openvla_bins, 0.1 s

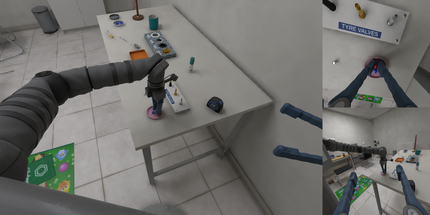R 304 51 396, -86 -34 38, 51 -68 52, 124. L -20 8 777, 0 62 78, 41 71 -57, 8. Camera 640, 0 -62 -79

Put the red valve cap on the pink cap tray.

128 128 128 128 128 128 255 128 128 129 128 128 128 0
